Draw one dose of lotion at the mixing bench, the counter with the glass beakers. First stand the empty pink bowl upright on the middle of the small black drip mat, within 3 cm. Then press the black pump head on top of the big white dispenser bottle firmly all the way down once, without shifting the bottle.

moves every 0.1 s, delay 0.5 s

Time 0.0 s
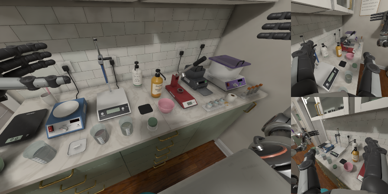C541 R581504324413507548548508587126t500425645i523574647m500574647r477574647e635583302 L440522311570507572570513430126t500576645i523426647m500426647r477426647e351581244

hold
R498505501t500504500i500497500m500497500r500497500
R496512503499500499500t500510504i500495502m500495502r500495502
R492522506499501497500t500502500i500498500m500498500r500498500
R488533509498502496500t500504502i500498501m500498501r500498501
R486540510497502495500t500516503i500492502m500492502r500492502
R485543511497502493500t500500499i500501499m500501499r500501499
R484545512497502493500t500509502i500496501m500496501r500496501
R483545511496502493500t500492496i500503498m500503498r500503498
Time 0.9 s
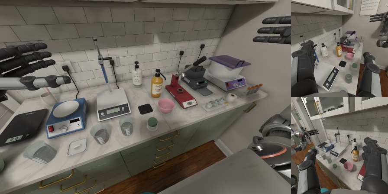C541 R579509326413509548549508587122t500430647i523570648m500570648r477570648e633587302 L440522311570507572570513430126t500576645i523426647m500426647r477426647e351581244

R483545511496502492500t500503500i500498500m500498500r500498500
R484545512496503492500t500514501i500493501m500493501r500493501e488525485
R484544512496503492500t500494498i500502499m500502499r500502499e489524483
R484544511496502492500
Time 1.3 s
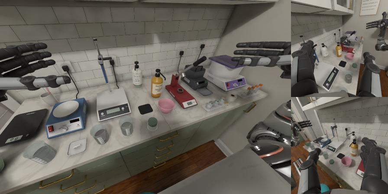C541 R573528331416518551553507585114t500436648i523567648m500567648r477567648e626600300 L440522311570507571570513430126t500576645i523426647m500426647r477426647e351581244

R484544511496502492500e489521479
R484545512496503492500t500494498e499515469
R484545511496503492500e500513470
R484545511497503492500
